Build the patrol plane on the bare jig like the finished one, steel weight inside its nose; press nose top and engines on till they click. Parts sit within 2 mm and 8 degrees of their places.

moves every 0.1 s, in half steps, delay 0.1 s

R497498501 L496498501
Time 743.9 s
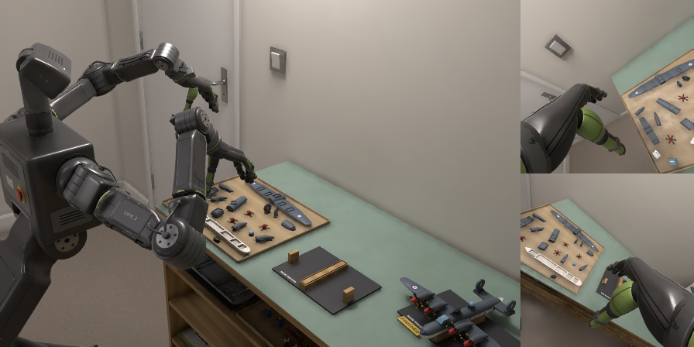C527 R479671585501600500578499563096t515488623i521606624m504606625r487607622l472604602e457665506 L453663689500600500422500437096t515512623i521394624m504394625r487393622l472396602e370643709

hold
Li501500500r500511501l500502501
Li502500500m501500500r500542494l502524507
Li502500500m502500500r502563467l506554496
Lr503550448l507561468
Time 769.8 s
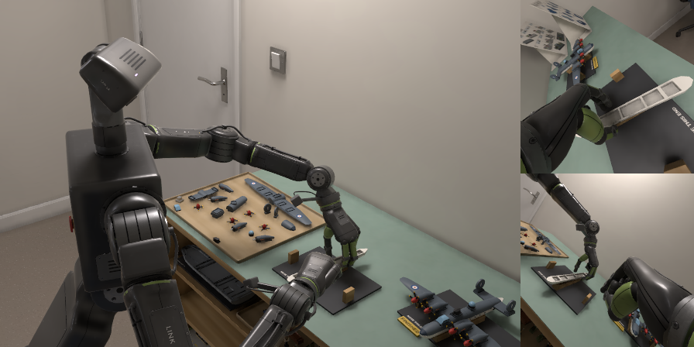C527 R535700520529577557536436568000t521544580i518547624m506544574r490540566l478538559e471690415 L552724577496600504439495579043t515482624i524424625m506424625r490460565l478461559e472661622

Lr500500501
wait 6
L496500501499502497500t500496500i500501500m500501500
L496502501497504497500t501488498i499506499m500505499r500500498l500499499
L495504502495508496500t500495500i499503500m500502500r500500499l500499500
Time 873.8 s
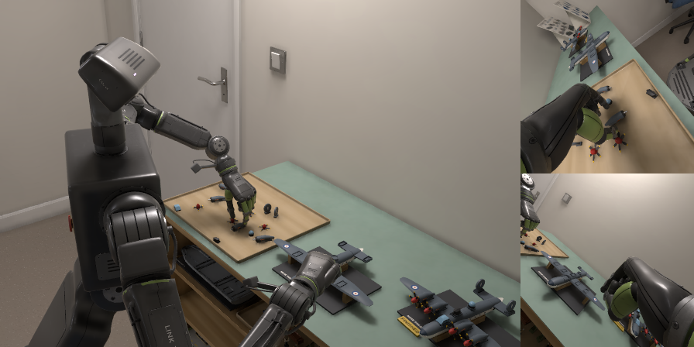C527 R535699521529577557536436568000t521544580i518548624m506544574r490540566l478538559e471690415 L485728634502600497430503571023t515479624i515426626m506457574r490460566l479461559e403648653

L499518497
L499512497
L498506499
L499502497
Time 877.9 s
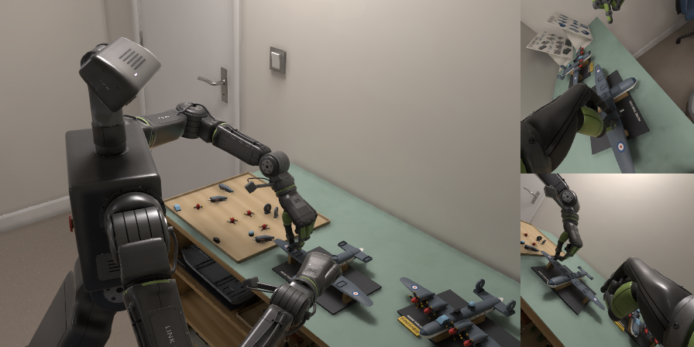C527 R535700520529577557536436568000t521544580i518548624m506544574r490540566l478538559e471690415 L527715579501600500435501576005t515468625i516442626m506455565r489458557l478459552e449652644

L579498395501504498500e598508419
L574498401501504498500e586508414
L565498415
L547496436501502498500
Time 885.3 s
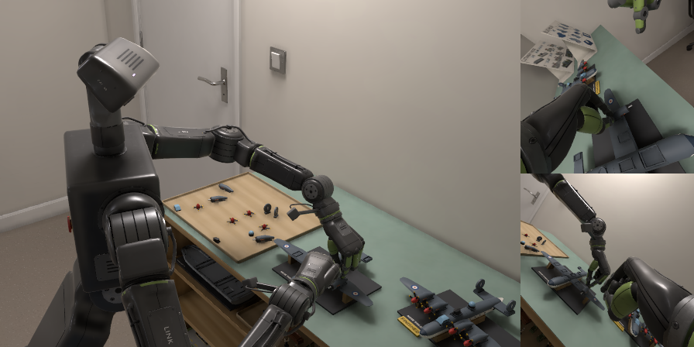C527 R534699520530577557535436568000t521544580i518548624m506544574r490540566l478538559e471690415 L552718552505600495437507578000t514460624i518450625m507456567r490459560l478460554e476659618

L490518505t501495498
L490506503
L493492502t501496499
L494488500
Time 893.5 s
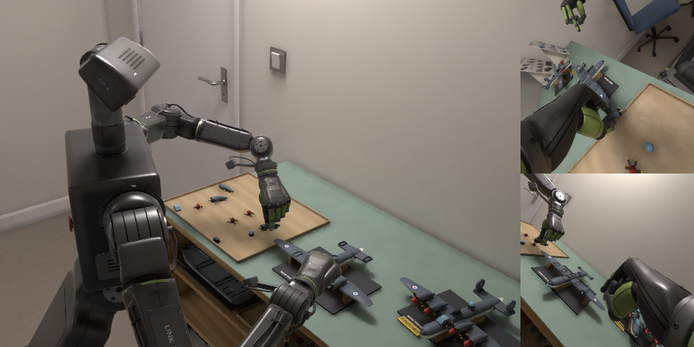C527 R535699521530577557535436568000t521544580i518548624m506544574r490540566l478538559e471690415 L509718610501600497464503593005t515468624i516441625m507455564r490458558l478459552e432655650

L570486389502482501500
L573494386501480498500
L573496386501480498500e591502450
L570496389501482498500e591498442
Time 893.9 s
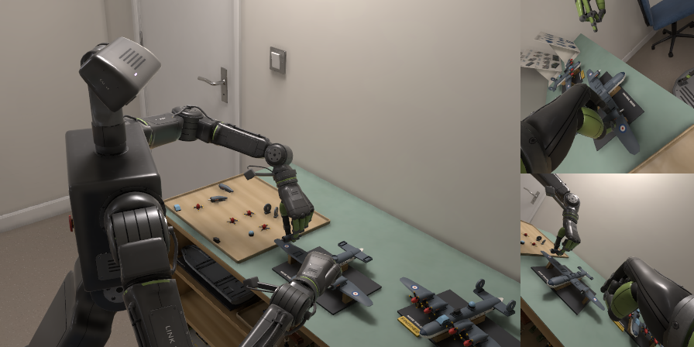C527 R535700520529577557536436568000t521544580i518548624m506544574r490540566l478538559e471690415 L526714584501600498450502587005t515468624i516441625m507455564r490458558l478459552e453655641

L569498393501482498500e587494436
L559500409501484498500e574498437
L545504429501488498500
L529510455501492498500
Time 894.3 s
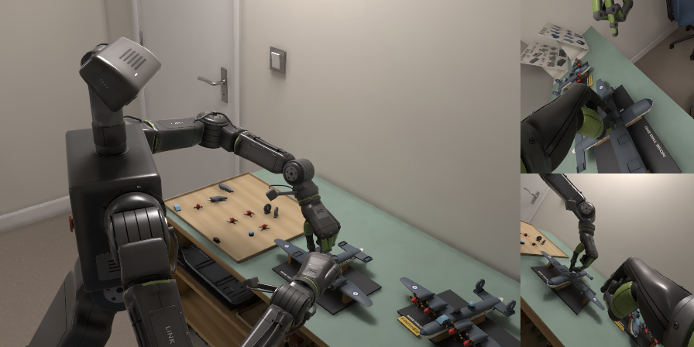C527 R535700520529577557536436568000t521544580i518548624m506544574r490540566l478538559e471690415 L539714564501600499441501581005t515468624i516441625m507455564r490458558l478459552e466654631

L512518479
L502520494500498500500
L498514499
L499506502
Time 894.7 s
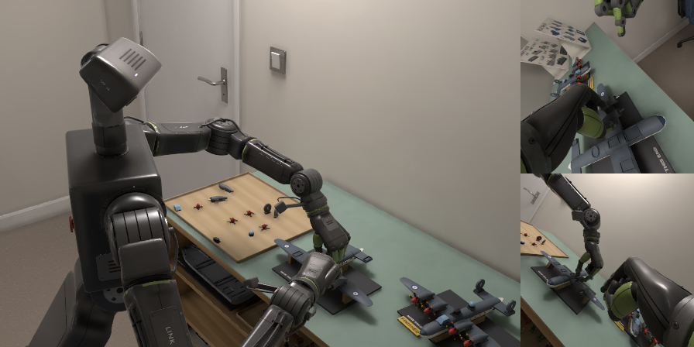C527 R535700520529577557536436568000t521544580i518548624m506544574r490540566l478538559e471690415 L543718557501600500438501579005t515468624i516441625m507455564r490458558l478459552e471657625

L499502502
hold
hold
hold
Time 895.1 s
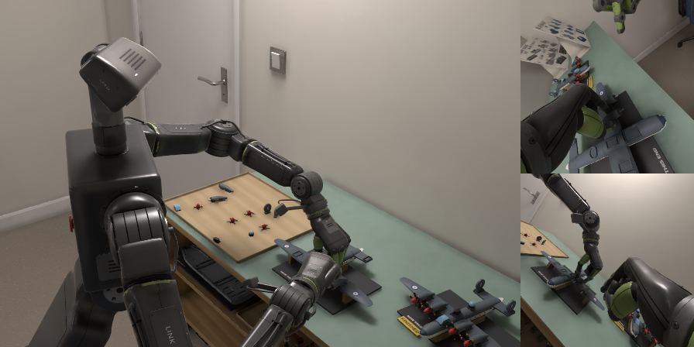C527 R535700520529577557536436568000t521544580i518548624m506544574r490540566l478538559e471690415 L543719557501600500438501579005t515468624i516441625m507455564r490458558l478459552e471657624

hold
hold
L495498502
L494498504
L497498503
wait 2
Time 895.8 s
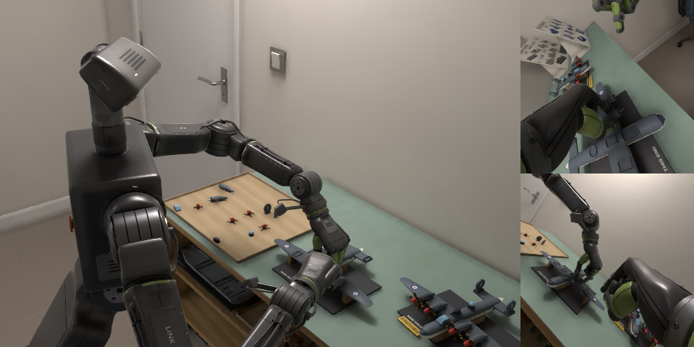C527 R535700520529577557536436568000t521544580i518548624m506544574r490540566l478538559e471690415 L543719558501600499438501579005t515468624i516441625m507455564r490458558l478459552e471657625

hold
Lt500492498i501506499r500499499
hold
hold
hold
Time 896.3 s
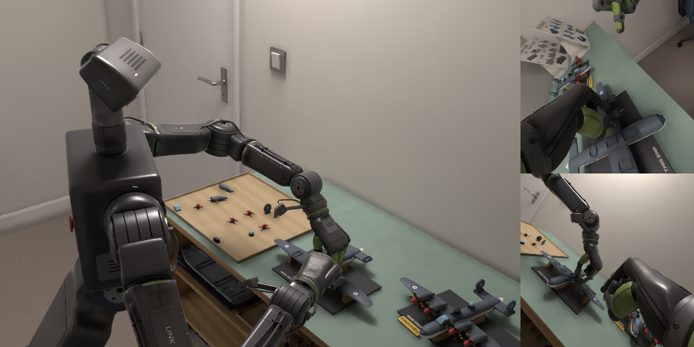C527 R535700520529577557536436568000t521544580i518548624m506544574r490540566l478538559e471690415 L543719558501600500438501579004t515467624i516440626m507456564r490458557l478458552e471657625

L497500501498500499500
L497504501497500497500
L497504501
L497504501498500499500
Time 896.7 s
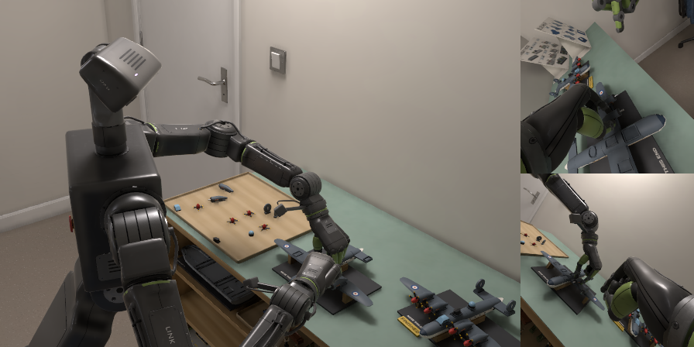C527 R535700520529577557536436568000t521544580i518548624m506544574r490540566l478538559e471690415 L543720558502600498438503578004t515467624i516440626m507456564r490458557l478458552e471658625

L497506501
L497508501
hold
hold
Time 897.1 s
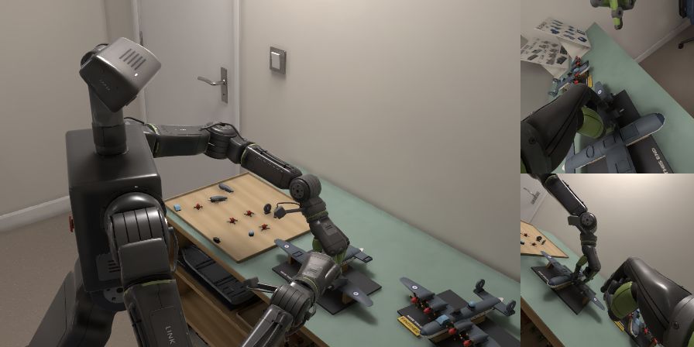C527 R535700520529577557536436568000t521544580i518548624m506544574r490540566l478538559e471690415 L543721558502600498438503578004t515467624i516440626m507456564r490458557l478458552e470659625

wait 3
Lt500497499i500504499
Lt499500500i500501500
L497496501t500502500i500498500
L499494502t500504500i500496500
L504484508t500504500i499496500
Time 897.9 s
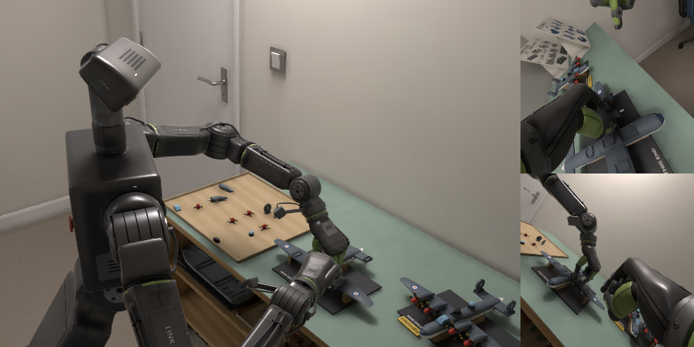C527 R535700520529577557536436568000t521544580i518548624m506544574r490540566l478538559e471690415 L543721558502600498438503578006t514469624i516439626m507456564r490458557l478458552e470659625

L510474512t500502500i499495500m500500502r500501501l500501501
L514478514i500497499m500502504r500502503l501502503
L512486513t501500500i500499499m500503505r501503504l500501502
L505494508m500502504r500501506l501502503
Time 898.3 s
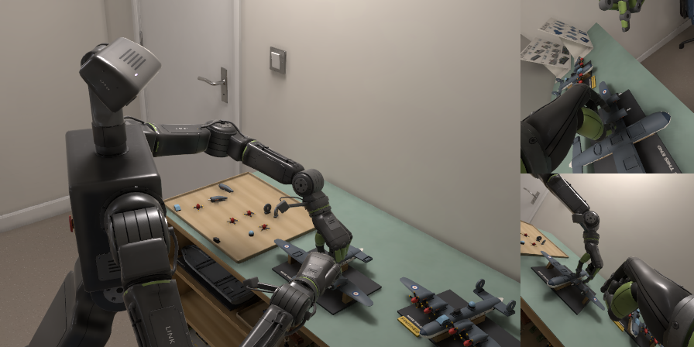C527 R535700520529577557536436568000t521544580i518548624m506544574r490540566l478538559e471690415 L546717560502600498438503578011t514472624i515434625m507457567r490459559l478460554e471658625

Lm500500502l500501505
Lm500500502r500499503
L497498501m500500502r500500502
Lt500496500i500504500m499498504r500500502
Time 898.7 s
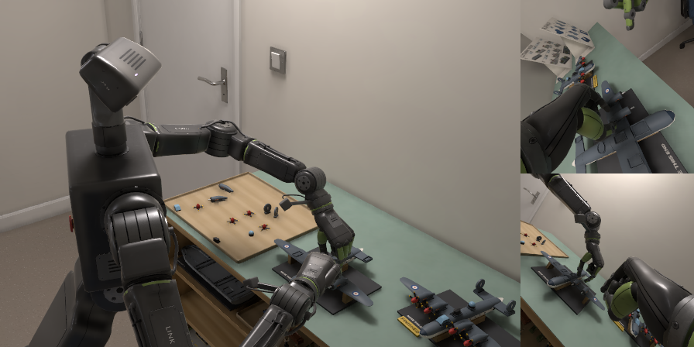C527 R535700520529577557536436568000t521544580i518548624m506544574r490540566l478538559e471690415 L546717561502600498438503578011t515472624i515434625m507458570r490460564l478461558e471658625

Ll501500501
Li500504500
Lt500497500i500505500
Lt500497500
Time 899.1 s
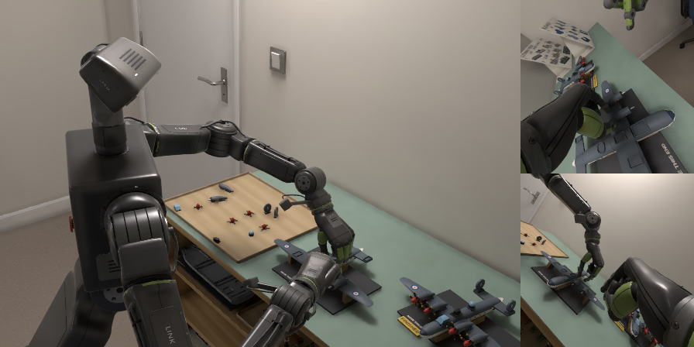C527 R535700520529577557536436568000t521544580i518548624m506544574r490540566l478538559e471690415 L546717561502600498438503578006t515468624i515438625m506456574r490460566l479461560e471658625

Lt500497500i501505500
Lt500497500i501505500
Lt500497500i501505500
Lt500497500i501505500
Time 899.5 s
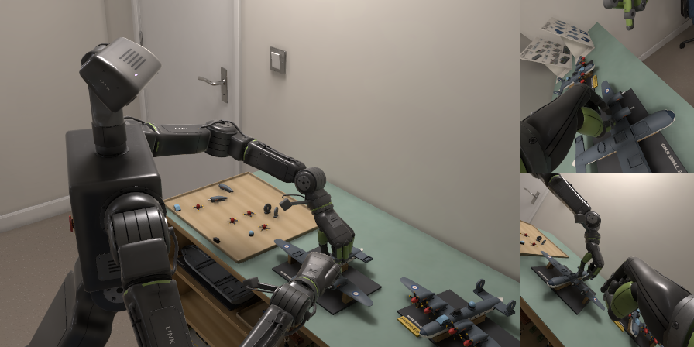C527 R535700520529577557536436568000t521544580i518548624m506544574r490540566l478538559e471690415 L546717561502600498438503578000t515464624i516444626m506456574r490460566l479461560e471658625

Lt499496501i500504500
Lt500496500
Lt500495500
Lt501494498i501507498
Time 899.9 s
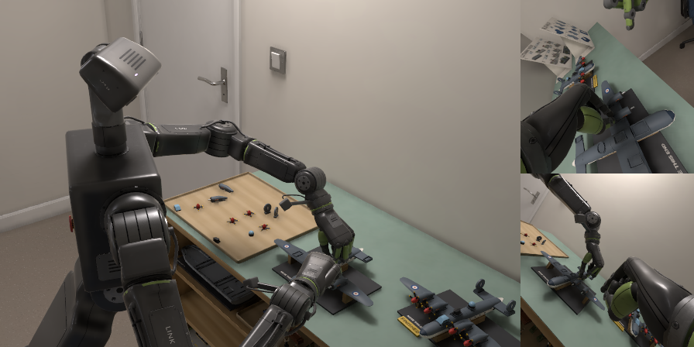C527 R535700520529577557536436568000t521544580i518548624m506544574r490540566l478538559e471690415 L546717561502600498438503578000t515461625i516448626m506456574r490460566l479461560e471658625

Lt502482493i504519492m500500498r500500498l500499498
Lt501489496i502513496m501500497r500500497l501500497
Lt500496499i501505499m501500497r500500497l501500497
L493498502i501504499m500500497r500500497l500500497
L488500504t501497499m500500497r500500497
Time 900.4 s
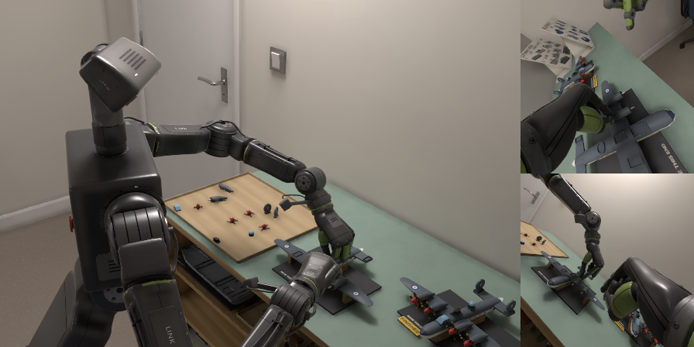C527 R535700520529577557536436568000t521544580i518548624m506544574r490540566l478538559e471690415 L546717561502600498438503578000t515460625i517449626m507456571r490460563l479461557e471658625

Lt501496498m500500497r500499498
L493500502i501504498l500499499
L497502501t500496498r500499499
L497504501
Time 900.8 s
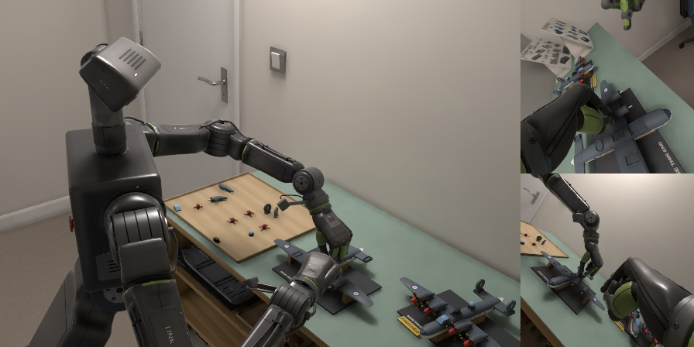C527 R535700520529577557536436568000t521544580i518548624m506544574r490540566l478538559e471690415 L545717561502600498438503579000t515460624i517449625m506456568r490459561l479460555e470658626

L497512501i500504499
L495520502
L494528504i500503499
L494536506t501496498e499510496
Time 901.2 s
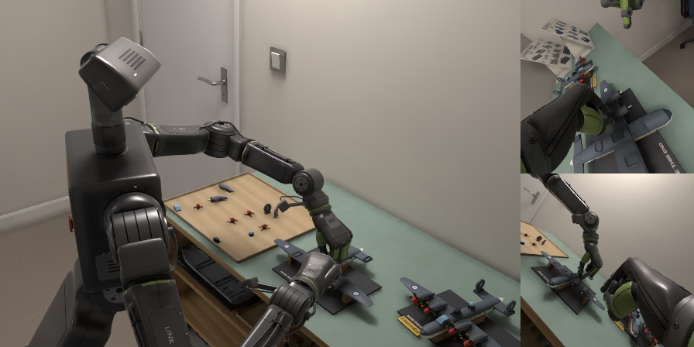C527 R535699520530577557535436568000t521544580i518548624m506544574r490540566l478538559e471690415 L545718561503600497438504578000t515461624i517451625m507456568r490459560l478460554e470659625

L492538505i501501500
L491534507i501500500
L491524507i500499500
L490512505t500495499
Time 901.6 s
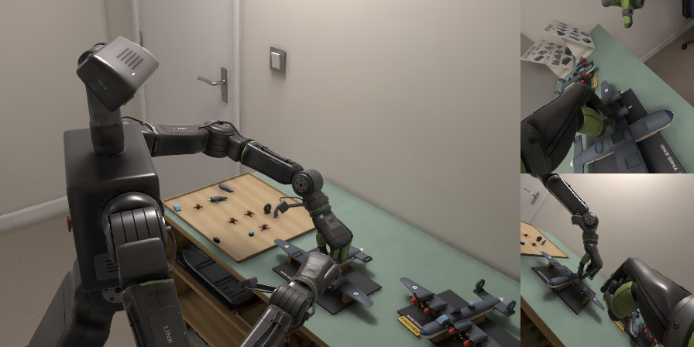C527 R535699520530577557535436568000t521544580i518548624m506544574r490540566l478538559e471690415 L546719561504600496438505578000t515463624i518453624m507456568r490459560l478460554e470658625

L490498503
L493486502i500499500
L496484501
hold
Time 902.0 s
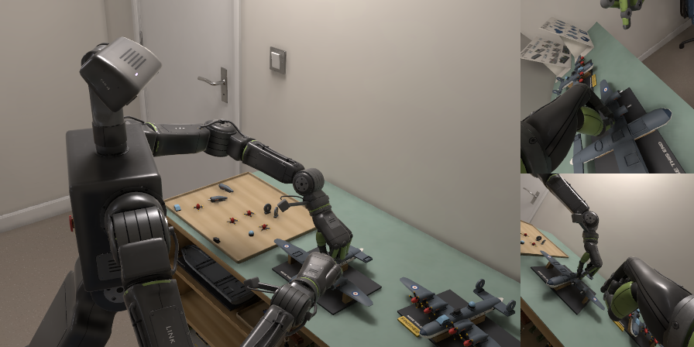C527 R535700520529577557536436568000t521544580i518548624m506544574r490540566l478538559e471690415 L545717561502600497438503578000t514463624i518452625m507456568r490459560l478460554e470657626

hold
Li500499500
hold
Lt500496498
hold
Li500498500
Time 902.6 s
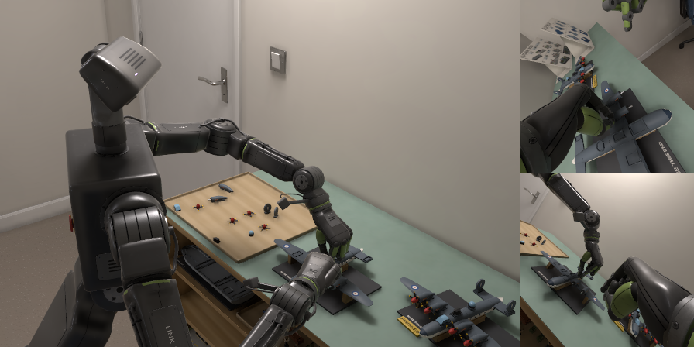C527 R535699520529577557536436568000t521544580i518548624m506544574r490540566l478538559e471690415 L545717561502600498438503578000t514463623i518452625m507456568r490459560l478460554e470657626

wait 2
L497494501t500498499i500496500m500500501r500500501l500500501
L497488501t500505500i499488502m500500503r500500502l500500502
L497484501t500513500i498480502m500500506r500502503
L497484501t501514501i498479501r500502503l500500502
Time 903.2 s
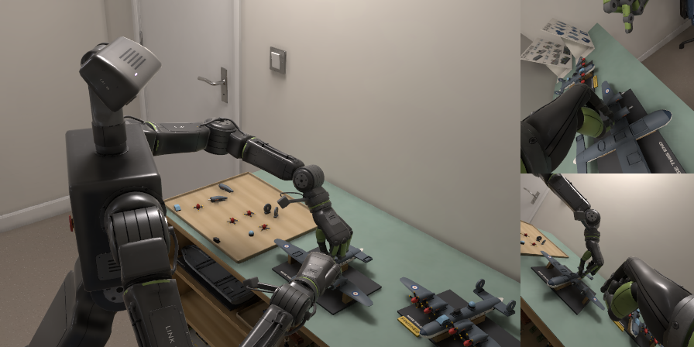C527 R535700520529577557536436568000t521544580i518548624m506544574r490540566l478538559e471690415 L545715561502600498438503578000t514465623i518447626m507456570r490459562l478460556e470656626

L498484499t500509501r500501503
L497482501t500503500i499494499m500500501l500500502
L490486511i499499499
L480492525500502500500t500499500r500499501l501501502
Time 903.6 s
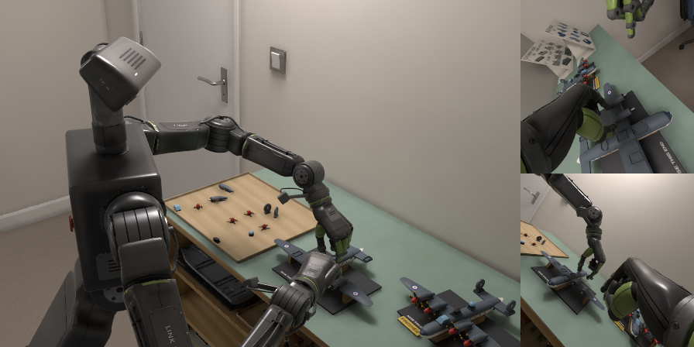C527 R535700520529577557536436568000t521544580i518548624m506544574r490540566l478538559e471690415 L545712562502600498438503579018t514476624i516430626m507456574r490461565l478460558e469655627

L466498547500504500500
L452498568500504500500e448496549
L437498590500506500500e429496559
L427498601500508500500e415494563
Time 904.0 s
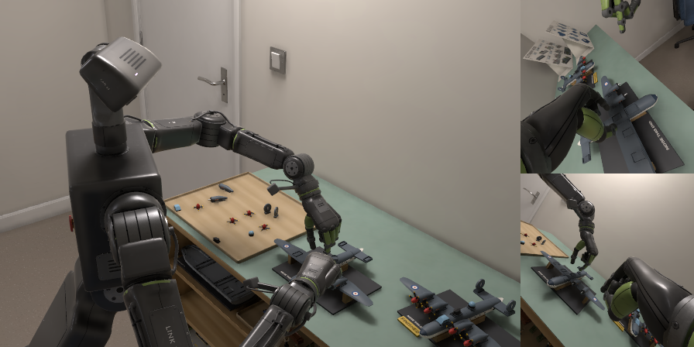C527 R535700520529577557536436568000t521544580i518548624m506544574r490540566l478538559e471690415 L537712573502600498440503580017t514476624i515430625m507456574r490460566l479461559e463654634

L422498608499508502500
L422498608499508502500
L424498609499508502500t501499500
L424500609499508502500
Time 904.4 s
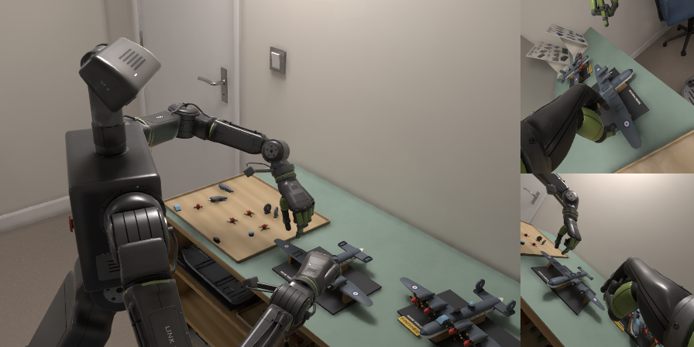C527 R535699520529577557535436568000t521544580i518548624m506544574r490540566l478538559e471690415 L520712599502600498446503584017t515475624i515430625m507456574r490460566l479461559e438653649

L425498607500508500500e418484526
L425498607500508500500
L424498609502508501500
L424500609501508503500
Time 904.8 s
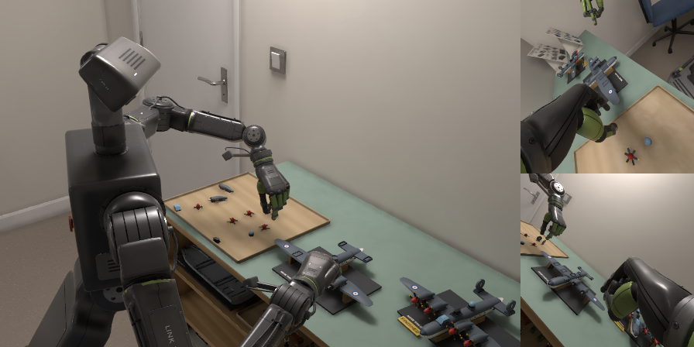C527 R535699521529577557535436568000t521544580i518548624m506544574r490540566l478538559e471690415 L504712623502600497450503587017t515475624i515430625m507456574r490460566l479461559e420650653

L425498607499508502500
L423498606499508502500
L425498607502508501500
L425502607502510501500
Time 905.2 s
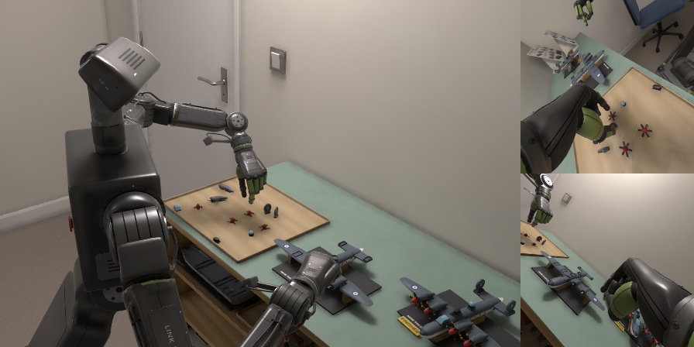C527 R535699521529577557536436568000t521544580i518548624m506544574r490540566l478538559e471690415 L488712646502600497456503590017t515475624i515430625m507456574r490460566l479461559e409648654

L425510607502510501500
L426520603502508501500e499498502
L432532592502506501500
L443542579502506501500
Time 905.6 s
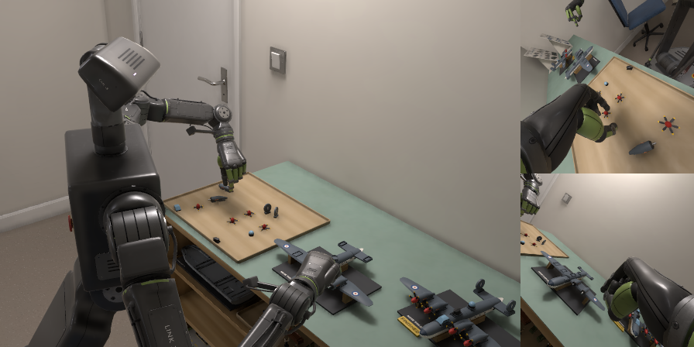C527 R535699521529577557535436568000t521544580i518548624m506544574r490540566l478538559e471690415 L473717669502600497461503592017t515475624i515430625m507456574r490460566l479461559e407648654

L458544557
L472538535501504503500
L486526514
L497516503
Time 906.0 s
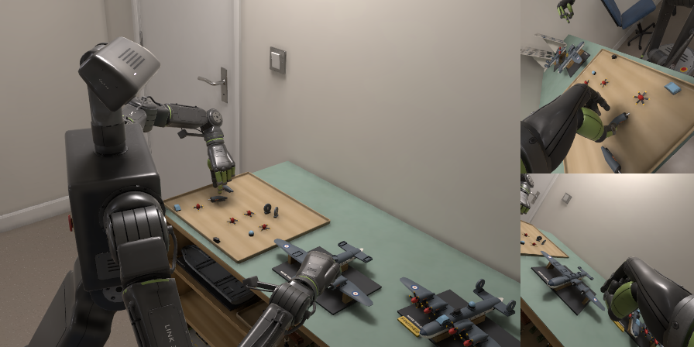C527 R535699521529577557536436568000t521544580i518548624m506544574r490540566l478538559e471690415 L466725678501600497463503593017t515475624i515430625m507456574r490460566l479461559e413652653

hold
L499500497
hold
hold
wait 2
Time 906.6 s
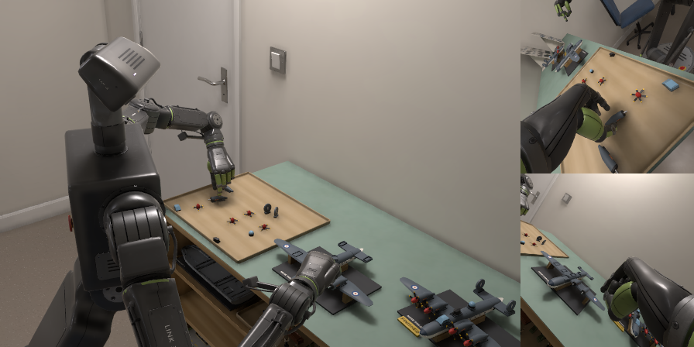C527 R535699521529577557536436568000t521544580i518548624m506544574r490540566l478538559e471690415 L466726678500600497463503593017t515475624i515430625m507456574r490460566l479461559e413653653

L502496494
hold
hold
hold
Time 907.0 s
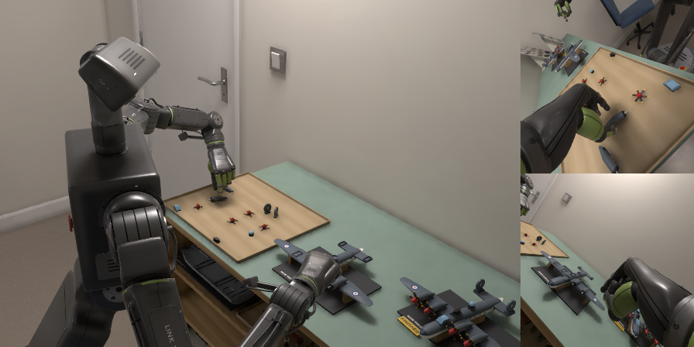C527 R535699521529577557536436568000t521544580i518548624m506544574r490540566l478538559e471690415 L467726678501600497463503593017t515475624i515430625m507456574r490460566l479461559e413653653

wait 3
L499500497
L499504497498500499500
L499510496
L499516496
L499520497
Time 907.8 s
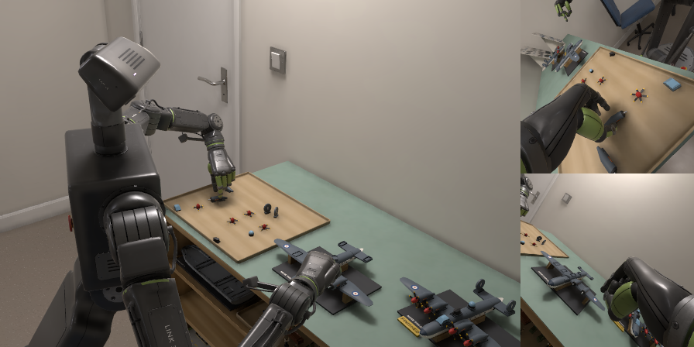C527 R535699521529577557536436568000t521544580i518548624m506544574r490540566l478538559e471690415 L467729677501600496463504593017t515475624i515430625m507456574r490460566l479461559e415655653

L499518497
L499512497
L501506498
L499502497
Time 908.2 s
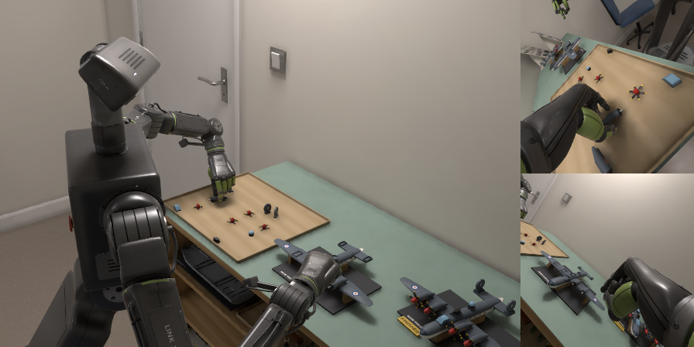C527 R535699521529577557536436568000t521544580i518548624m506544574r490540566l478538559e471690415 L467733677501600496463504593017t515475624i515430625m507456574r490460566l479461559e416656652

hold
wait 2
Lt500496500i500504500
hold
Lt500496500
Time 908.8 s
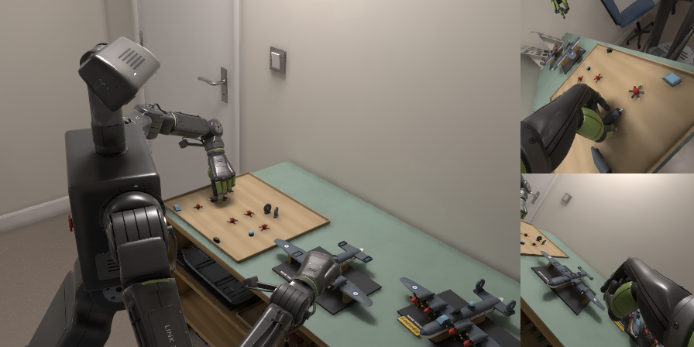C527 R535699521529577557536436568000t521544580i518548624m506544574r490540566l478538559e471690415 L467733677501600496463504593014t515473624i515432625m507456574r490460566l479461559e416657652

Lt500496500i500504500
hold
Lt500497500i500504500
Lt499497500i500504500
